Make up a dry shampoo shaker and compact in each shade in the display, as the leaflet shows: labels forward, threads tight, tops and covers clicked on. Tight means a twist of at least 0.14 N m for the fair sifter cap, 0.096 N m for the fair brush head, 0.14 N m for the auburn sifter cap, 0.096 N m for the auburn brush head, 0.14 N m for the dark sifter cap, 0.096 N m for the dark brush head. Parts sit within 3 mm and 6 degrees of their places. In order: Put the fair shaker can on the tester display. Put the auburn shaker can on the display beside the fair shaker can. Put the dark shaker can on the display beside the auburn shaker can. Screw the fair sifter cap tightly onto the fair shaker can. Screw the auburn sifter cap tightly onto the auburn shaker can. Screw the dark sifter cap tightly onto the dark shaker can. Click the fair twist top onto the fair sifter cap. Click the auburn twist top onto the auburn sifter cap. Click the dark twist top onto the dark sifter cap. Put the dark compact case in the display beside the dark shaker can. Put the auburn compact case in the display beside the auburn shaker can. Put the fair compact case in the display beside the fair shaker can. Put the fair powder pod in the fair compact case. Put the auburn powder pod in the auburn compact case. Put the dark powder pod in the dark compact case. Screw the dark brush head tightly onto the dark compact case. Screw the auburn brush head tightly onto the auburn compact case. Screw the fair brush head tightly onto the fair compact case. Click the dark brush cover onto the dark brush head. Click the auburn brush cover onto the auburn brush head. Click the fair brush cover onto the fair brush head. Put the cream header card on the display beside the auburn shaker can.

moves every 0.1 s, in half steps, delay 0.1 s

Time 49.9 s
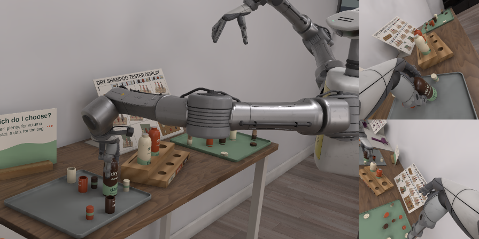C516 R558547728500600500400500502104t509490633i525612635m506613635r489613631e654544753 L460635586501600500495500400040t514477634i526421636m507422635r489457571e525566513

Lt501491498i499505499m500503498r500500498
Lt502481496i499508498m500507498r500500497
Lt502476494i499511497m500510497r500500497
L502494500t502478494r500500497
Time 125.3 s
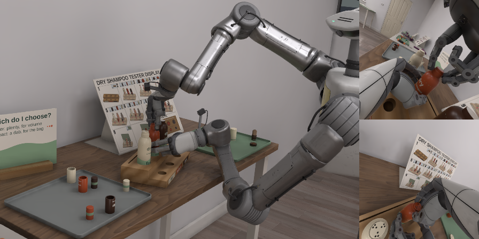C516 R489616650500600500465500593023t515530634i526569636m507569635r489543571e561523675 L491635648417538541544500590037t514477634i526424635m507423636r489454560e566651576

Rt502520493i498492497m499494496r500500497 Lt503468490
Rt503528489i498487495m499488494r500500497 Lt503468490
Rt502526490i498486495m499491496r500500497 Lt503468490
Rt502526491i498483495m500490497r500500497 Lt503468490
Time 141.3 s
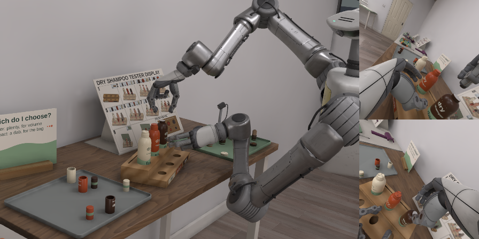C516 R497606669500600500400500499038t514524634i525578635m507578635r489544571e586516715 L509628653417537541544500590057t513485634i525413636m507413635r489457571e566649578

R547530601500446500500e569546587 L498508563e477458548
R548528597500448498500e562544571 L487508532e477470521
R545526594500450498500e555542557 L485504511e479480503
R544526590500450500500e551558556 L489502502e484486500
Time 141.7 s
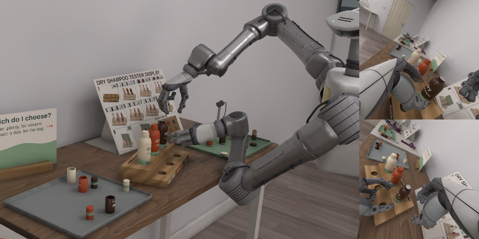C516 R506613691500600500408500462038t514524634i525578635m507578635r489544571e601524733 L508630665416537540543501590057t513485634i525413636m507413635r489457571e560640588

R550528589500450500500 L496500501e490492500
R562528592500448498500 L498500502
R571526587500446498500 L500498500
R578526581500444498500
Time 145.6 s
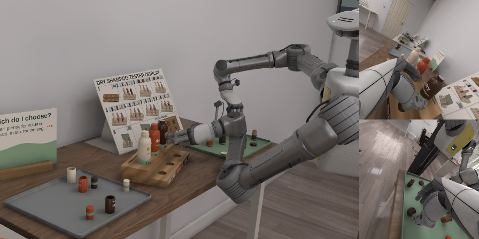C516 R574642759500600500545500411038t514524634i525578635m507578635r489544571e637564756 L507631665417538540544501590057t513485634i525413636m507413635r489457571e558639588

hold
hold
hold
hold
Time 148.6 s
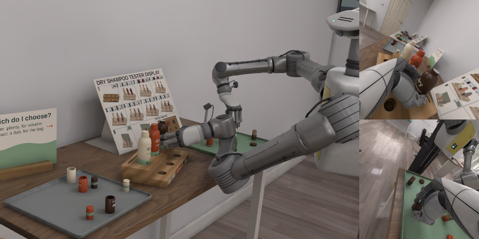C516 R572643757500600500545500411020t516532634i526568636m507568635r489544566e637569757 L498635670417537541544500590038t514476634i525422635m507422635r489456564e551631588

R435450422500498500500t501516495i498490497r500501497 Lt501483497
R429464415500498500500t501516495r500501497 Lt501483497r500499498
R427470414500498500500t501516495 Lt501483496r500498499
R427472414500498500500t501516495r500501498 Lt501483496
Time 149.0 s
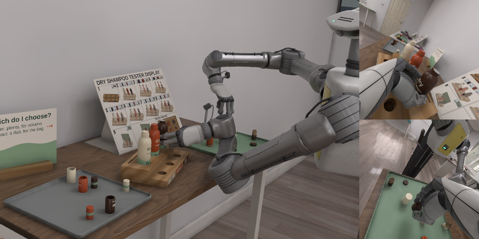C516 R559631743500600500547500412019t516532634i526568636m507567635r489545562e628569755 L497635670417537541544500590038t514476634i526423635m507422635r489455561e551631588

R427472414t501516495m500494497r500501499e420508480 Lt501483496
R427472412498498502500t501516495 Lt501484496
R429472413498496502500t501516495 Lt501484496
R429472415t501516496 Lt501484496
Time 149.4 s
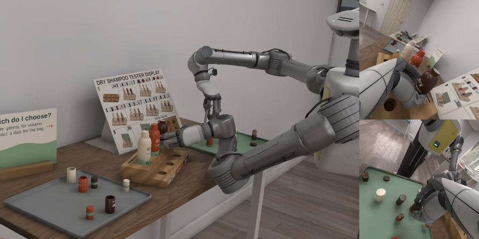C516 R543626725501600500548500412019t516532634i526568636m507567635r489546560e613570751 L498635670417537541544500590038t514476634i526422635m507422635r489453560e551631588

R429472415500498500500t501516496 Lt501484496
R427472412t501516496e414498454 Lt501484496
R427472412500498502500t501516495 Lt501484497
R427470412t501516495 Lt501484497
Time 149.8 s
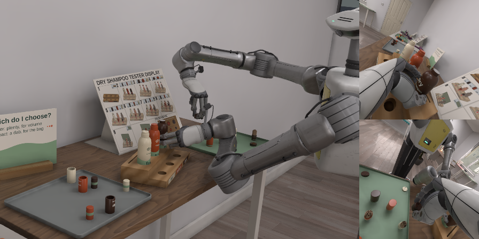C516 R528621708501600500550499413019t516532634i526568636m507567634r489546560e596571743 L497635670417537541544500590038t514476634i526422635m507422635r489453560e551631588

R429472413500496502500t501516495 Lt501484497
R429472415t501516495 Lt501483497
R429472415502498502500t501516495e419486423 Lt501483496
R429470415502498502500t501516495e421480415 Lt501483496
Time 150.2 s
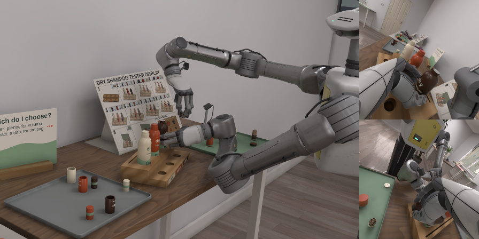C516 R515616692501600499552499414019t516532634i526568636m507567634r489546560e579571730 L498635670417537541544500590038t514477634i526423635m507422635r489453560e551631588

R432472417t501516495e426480410 Lt501483496
R449478435500498502500t501516495 Lt501484496
R470488461t501516495 Lt501484496
R484492480t501516495 Lt501483496
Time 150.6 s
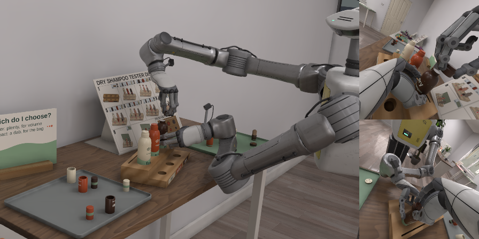C516 R499610674501600500553499415019t516532634i526568636m507567634r489546560e565567713 L498635669417537541544500590038t514477634i526423635m507422635r489453560e551631589

R493494486t501516495 Lt501483497
R496496491t501516495 Lt501483497
R499496494t501516495m499494498 Lt501483497
R501498494t501516495 Lt501483496
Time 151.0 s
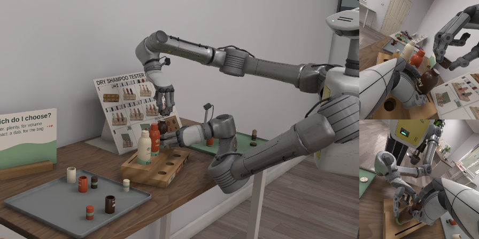C516 R496609671501600500553499415019t516532634i526568636m507567634r489546560e562566710 L498635670417537541544500590038t514477634i526423635m507422635r489453560e551631589

Rt501516495 Lt501483496
Rt501516495 Lt501483496
Rt501516495 Lt501483496
Rt501516495 Lt501483496
Rt501516495 Lt501483496
Rt501516495 Lt501483496
Rt501516495 Lt501483496
Rt501516495 Lt501483496
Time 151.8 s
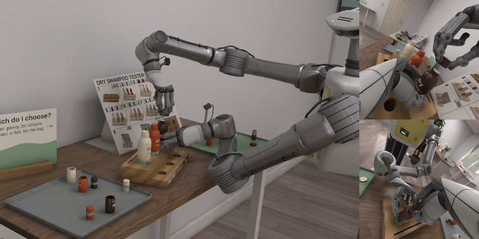C516 R496609670500600500553500415019t516532634i526568636m506567635r489546560e562566709 L498635670417537541544500590038t514476634i526423635m507422635r489453560e551631589

Rt501516495 Lt501483496
Rt501516495 Lt501483496
Rt501516495 Lt501483496
Rt501516495 Lt501483496
Rt501516495 Lt501483496
R502504498t501519494i498489496m500493497 Lt501483496
R502516498500500502500t501520494 Lt501483496
R502522498t501520494i498488496m500492497 Lt501483496m499508498
R502520498t501520493 Lt501483496
R502516498t501520493 Lt501483496
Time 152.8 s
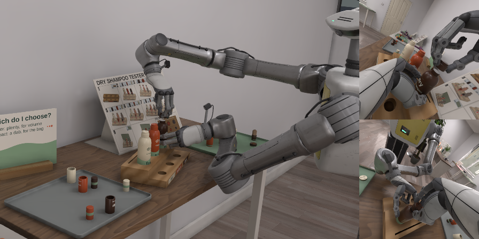C516 R496612671500600499553500415019t516533634i526568635m506567635r489546560e563568710 L498635670417537541544500590038t514476634i526423635m507422635r489453560e551631589

R503514497t501520493 Lt501483496
R503510497500514502500t501519494 Lt501483496
R502504498500542502500t501519494 Lt501483496
R504498501500570500500t501519494e545504565 Lt501483496
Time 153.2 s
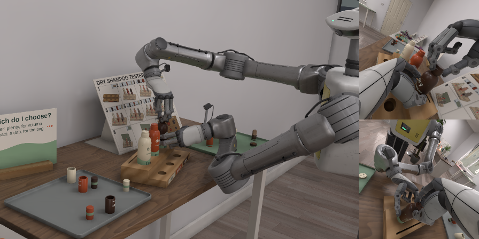C516 R496615670499600500550500414019t516533634i526568635m506567635r489546560e563570711 L497635669417537541544500590038t514476634i526423636m506422635r489453560e551631589

R506498501500592500500t501519494 Lt501483496
R504498501500604502500t501519494e576494584 Lt501484496
R504498499500608502500t500519494 Lt501483496
R504498499498608502500t500519494 Lt501483496
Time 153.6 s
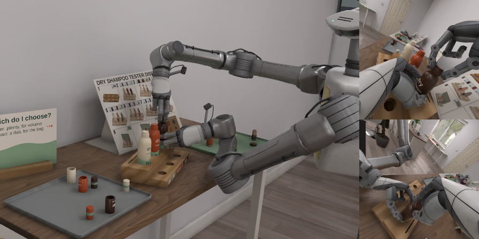C516 R496616671499600501493501400019t516533634i526568635m506567635r489546560e575569727 L498635670417537541545500590038t514476634i526423636m506422635r489453560e551631588

R504498499498606502500t500519494 Lt501483496
R505498497499604504500t500519494 Lt501483496
R505498495499600504500t500519494 Lt501483496
R506498493499600504500t500519494 Lt501483496
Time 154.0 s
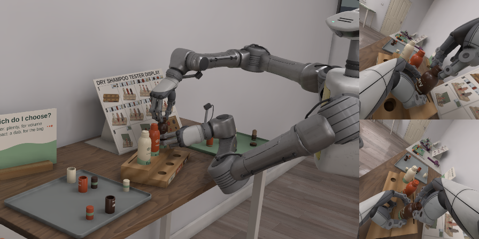C516 R496616671501600502426502433019t516533634i526568635m506567635r489546560e587564737 L498635670417537541545500590038t514477634i526423636m506422635r489453560e551632588

R503500495500604502500t500519494 Lt501483496
R501500494500608502500t500519494 Lt501483496
R501500496502608502500t500519494e446504455 Lt501483496
R501498496502608500500t500519494 Lt501483496
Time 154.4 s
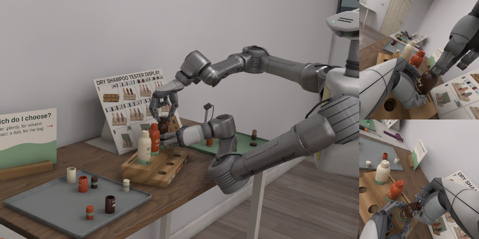C516 R497616671501600500400501500019t516533634i526568635m506567635r489546560e584566735 L498635669417537541544500590038t514477634i526423636m506422635r489453560e551632588

R501498496502608500500t500519494 Lt501483496
R501500494502610498500t500519494e426492418 Lt501483496
R501498494504610499500t500519494e430446409 Lt501483496
R499498494504604499500t500519494e439416405 Lt501484496
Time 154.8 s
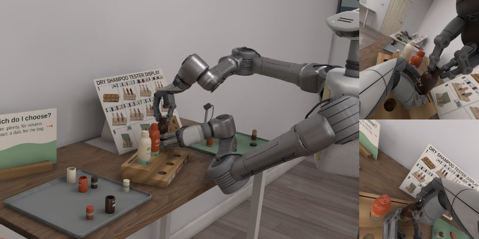C516 R497616670500600499429501570018t516533634i526568635m506567635r489546560e572566722 L498635669417537541544500590038t514476634i526423636m506422635r489453560e551632589

R501498496504590499500t500519494e454414410 Lt501484497
R500498498502570498500t500519494e467434425 Lt501484497
R502496498502540498500t500519494 Lt501484497
Rt500519494 Lt501484496
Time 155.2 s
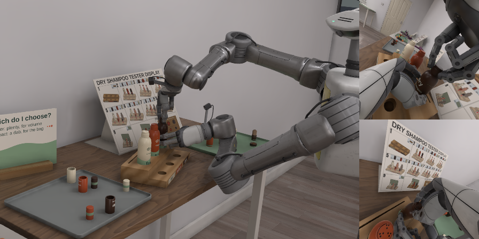C516 R496616670500600499485501599018t516533634i526568635m506567635r489546560e563550706 L498635669417537541544500590038t514476634i526422636m506422635r489453560e551631589

Rt500519494 Lt501484496
Rt500519494 Lt501484496m500508497
R500498498t500519494 Lt501484497
Rt500517495i499489497m500493497 Lt501484497
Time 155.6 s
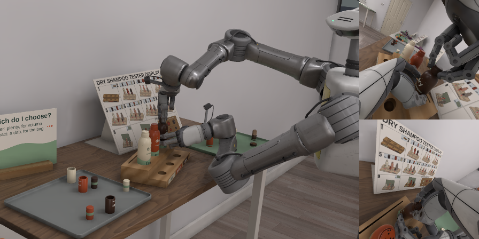C516 R497616670501600500491500600018t516533634i526568635m506567635r489546560e562548704 L498635669417537541544500590038t514476634i526422636m506422635r489453560e551631589

Rt500508498i499495499m500497499e499498496 Lt501484497
Rt500499500i499500500m499500500e500488492 Lt501484497
Ri499501500m500501500e498484489 Lt501484497m500508498
Re498484489 Lt501484497i498509498
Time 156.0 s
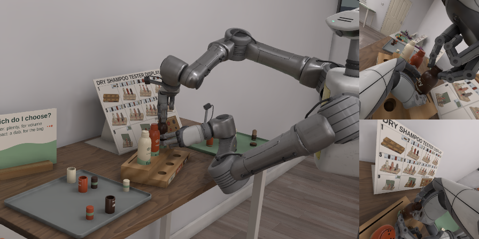C516 R496616670501600500491500600020t516532634i526569636m506568635r489546560e562547703 L497635669417537541544500590038t514476634i526422636m506422635r489453560e551631589

Rt500499500i500501500m500501500 Lt501484497
Rt500498500i500502500m500502500e498488489 Lt501484497
Rt499494500i500506499m500507500r500499502e499484487 Lt501484496
Ri500507499m501508500r500499505 Lt501484496
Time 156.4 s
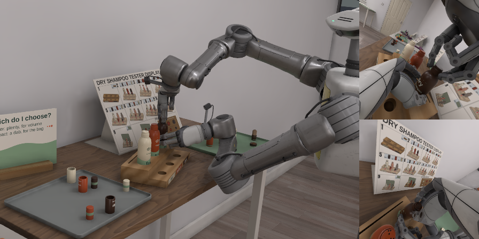C516 R496616670501600500491500600024t515530634i526571636m506570635r489546560e562543702 L498635669417537541544500590038t514476634i525422635m507422635r489453560e551631589

R502496498500482500500i500505500m501505500r500497507e507488506 Lt501484496
R502498498500456500500i500502500r500498507 Lt501484496
R504498499500432502500r500499506 Lt501484497
R506498499500414502500i500499500 Lt500483497
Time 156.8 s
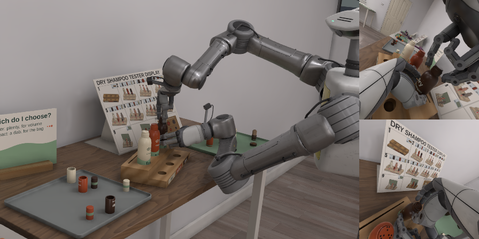C516 R496616670501600501477500597036t514525634i526577635m507577635r489543567e564540704 L497635669417537541544500590038t514477634i525423635m507422635r489453560e551631589

R504498501500406500500 Lt500483497
R504498501500402500500r500500501 Lt500483496i500508498
R504498499498402500500 Lt500483496
R504498499498402502500 Lt500483496
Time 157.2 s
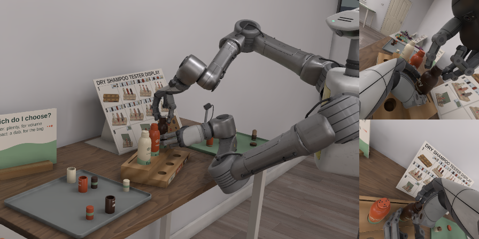C516 R497616670501600502423500564036t514525634i526576635m507576635r489544571e573541718 L498635670417537541544500590038t514477634i525423635m507422635r489453560e551631589

R502500500498402502500e558514562 Lt500484496
R502498500498402502500 Lt500484496
R502496500498406500500 Lt500484497
R500496500496408499500 Lt500483497
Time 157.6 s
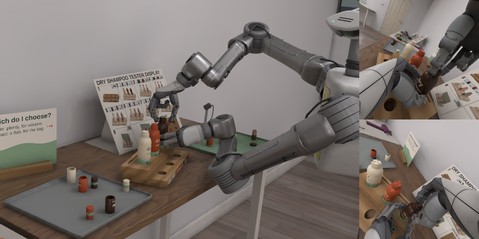C516 R497616670501600502400501498035t514525634i526576635m507576635r489544571e585543731 L498635670417537541544500590038t514477634i526423635m507422635r489453560e551631588

R498496500496414501500 Lt500483497
R498496500498420502500 Lt500483497
R498496498500424502500e485550505 Lt500483496
R499496496498418500500e474598508 Lt500483496
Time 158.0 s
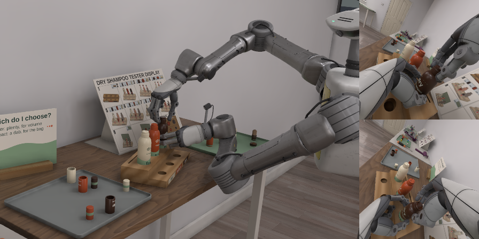C516 R497616671500600501420501441035t514525634i526576635m507576635r489544571e588541732 L498635669417537541544500590038t514477634i526423635m507422635r489453560e551631588

R500498498498408498500 Lt500483496
R501498496498402498500 Lt500483496
R502498492498402498500 Lt500483496
R502498492498414498500 Lt500483496
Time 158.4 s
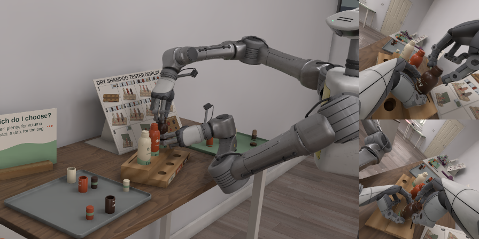C516 R496616671499600501471500404035t514525634i526576635m507576635r489544571e581557731 L497635670417537541544500590038t514476634i526423635m507422635r489453560e551631588

R503498495501430496500 Lt500483496
R503498497501458496500 Lt500483496
Lt500483496
Lt500483496
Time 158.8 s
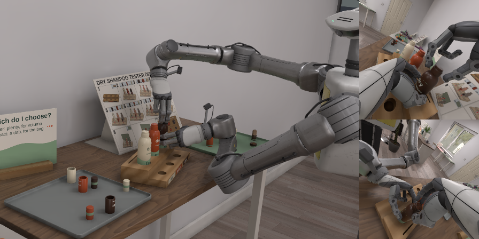C516 R496616671499600500520500402035t514525634i526576635m507576635r489544571e571563721 L497635669417537541544500590038t514476634i526423635m507422635r489453560e551631589

Lt500483496
R503498497t500501500i500499500m500499500 Lt500483496
R503498495500498500500t501504500i500495500m500496500 Lt500483496
R505498495t501507500i500492500m500492500 Lt500483496
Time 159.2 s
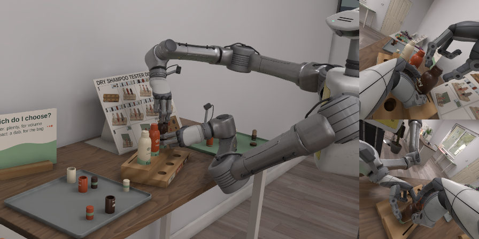C516 R496616671500600500521500402035t514525634i526576635m507576635r489544571e570563720 L498635670417537541544500590038t514476634i526423635m507422635r489453560e551631589

Rt502510500i500490500m500490500e499498496 Lt500483496
R502498498502502500500t501509500i500495500m500495500 Lt500483496
Rt500499500m499500500 Lt500484496
R503498497500500500500t500506498i499497499m499497498r500500499 Lt500484496
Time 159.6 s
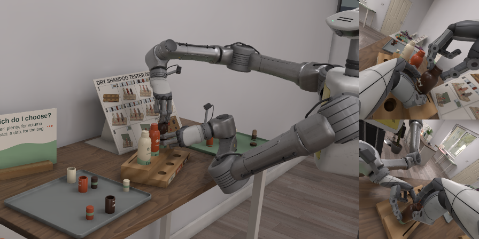C516 R497616670500600500521500402021t515531635i526568636m507569636r489544571e570563720 L498635669417537541544500590038t514476634i526423635m507422635r489453560e551631588

Rt501514495i499493497m499492496r500500497 Lt500483496
Rt502521493i498490497m500490496 Lt500483497
Rt502520494r500500497 Lt500483497
R501498496500504500500t501520494m500490497r500500497 Lt500483497
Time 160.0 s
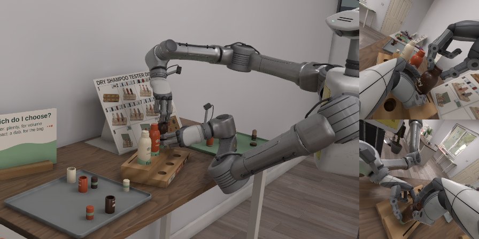C516 R497616670500600500521500402019t516532634i526567635m506568635r489544569e570563720 L498635669417537541544500590038t514476634i526423635m507422635r489453560e551631588

R501498496500526500500t501519494i499490497r500500497 Lt500483496
R503498497500552500500t501520494r500501497 Lt500484496
R504498499502580500500t501520494r500501497e552474552 Lt500484496
R502498498500598502500t501520494i498491497r500501497 Lt500484496
